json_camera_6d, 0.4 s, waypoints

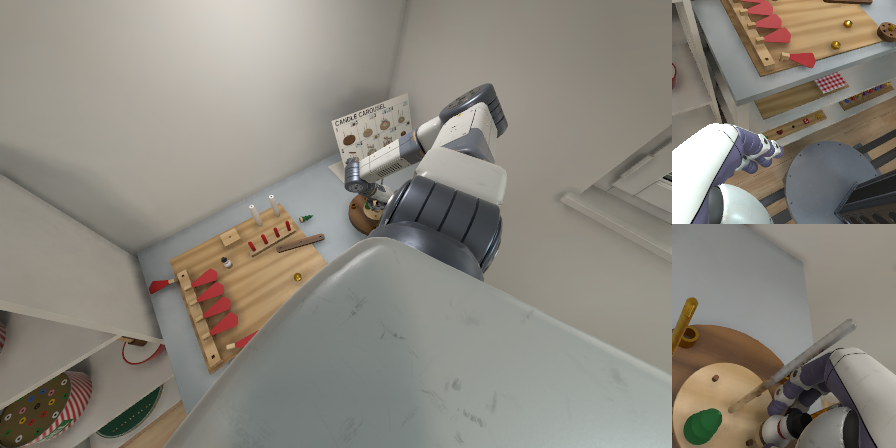R 160 -67 861, 2 57 82, 96 -25 15, 19, tips 15 29 125, 24 64 125, 6 63 125, -10 42 59, -22 40 54. L -262 542 248, 68 42 61, 41 47 -78, 96, tips 15 12 123, 21 -106 124, 4 -106 125, -13 -107 122, -28 -104 102. Base. Head -58 55. Camera 1521, 0 -57 -82
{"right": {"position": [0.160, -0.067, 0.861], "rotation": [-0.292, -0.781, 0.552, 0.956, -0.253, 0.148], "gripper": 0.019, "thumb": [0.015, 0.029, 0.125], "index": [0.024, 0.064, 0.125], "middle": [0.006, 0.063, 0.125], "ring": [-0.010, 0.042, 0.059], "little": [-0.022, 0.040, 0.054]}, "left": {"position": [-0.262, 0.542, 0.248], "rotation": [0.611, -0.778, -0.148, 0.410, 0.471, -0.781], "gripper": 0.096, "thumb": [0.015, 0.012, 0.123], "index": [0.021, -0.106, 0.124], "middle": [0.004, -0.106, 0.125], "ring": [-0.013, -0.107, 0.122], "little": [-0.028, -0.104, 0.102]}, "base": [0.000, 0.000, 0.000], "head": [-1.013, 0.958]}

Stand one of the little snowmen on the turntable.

{"right": {"position": [0.160, -0.059, 0.872], "rotation": [-0.293, -0.782, 0.550, 0.956, -0.254, 0.148], "gripper": 0.005, "thumb": [0.014, 0.035, 0.123], "index": [0.024, 0.061, 0.124], "middle": [0.006, 0.059, 0.124], "ring": [-0.010, 0.042, 0.059], "little": [-0.021, 0.040, 0.055]}, "left": {"position": [-0.262, 0.542, 0.248], "rotation": [0.611, -0.778, -0.148, 0.410, 0.471, -0.781], "gripper": 0.096, "thumb": [0.015, 0.012, 0.123], "index": [0.021, -0.106, 0.124], "middle": [0.004, -0.106, 0.125], "ring": [-0.013, -0.107, 0.122], "little": [-0.028, -0.104, 0.102]}, "base": [0.000, 0.000, 0.000], "head": [-1.011, 0.958]}
